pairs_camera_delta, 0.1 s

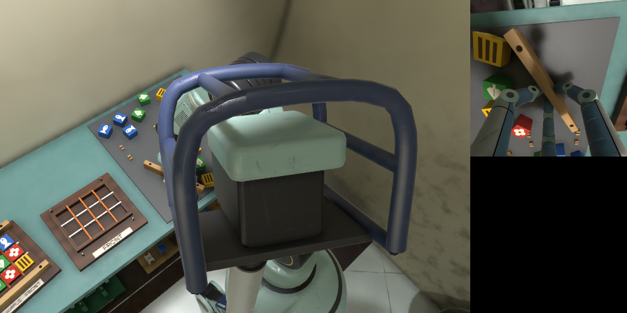R -183 53 1224, -13 50 85, -98 5 -18, 19, tips 0 -17 147, 16 9 148, -16 9 147. Base. Camera 1132, 12 -50 -85

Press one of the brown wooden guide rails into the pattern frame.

position x=+0 y=+0 z=+0 grip=-17 thumb thumb_x=+0 thumb_y=+2 thumb_z=-2 index index_x=-5 index_y=-3 index_z=-3 middle middle_x=+3 middle_y=-1 middle_z=-2 | base forward=+0 left=+0 turn_left=+0.0
